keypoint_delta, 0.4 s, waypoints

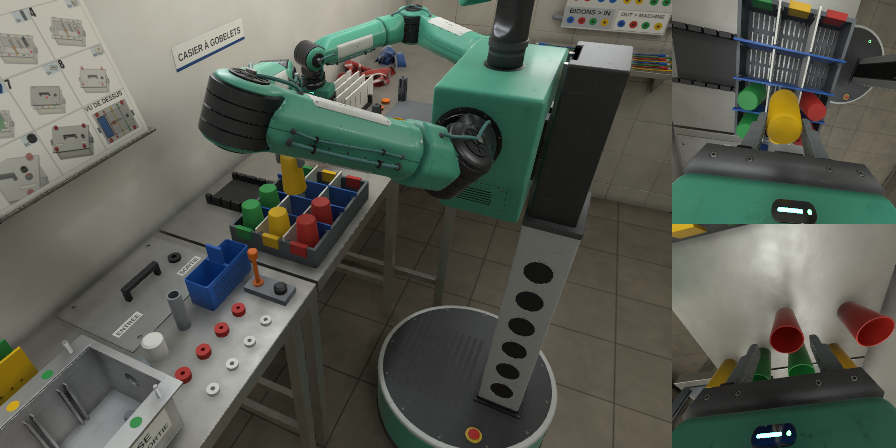R -72 629 1346, 8 99 15, -90 1 43, 74. L -131 563 983, 4 100 7, 90 -1 -44, 48. Base. Camera 1618, -2 61 79, 100 4 0

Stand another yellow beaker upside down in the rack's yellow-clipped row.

R497503500504498509503498509 L502533503485501486500501479 B500500500
